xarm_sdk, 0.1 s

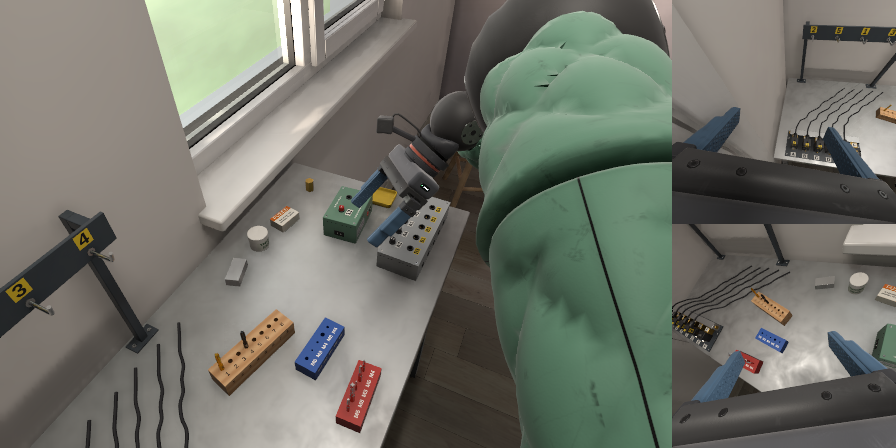R 711 323 225, -2 70 -71, 97 -15 -18, 110. L 108 690 415, 46 67 -58, 70 -68 -22, 110. Camera 236 538 711, 68 -23 -69, -33 -94 -1
right.set_servo_cartesian([710.9, 322.8, 225.4, -166.2, -43.0, 71.8])
right.set_gripper_position(850)
left.set_servo_cartesian([107.6, 690.3, 415.4, -159.0, -51.3, 29.2])
left.set_gripper_position(850)

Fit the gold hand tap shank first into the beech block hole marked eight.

right.set_servo_cartesian([687.5, 367.2, 212.9, -165.2, -40.8, 65.7])
right.set_gripper_position(595)
left.set_servo_cartesian([107.3, 690.3, 415.4, -159.0, -51.4, 29.2])
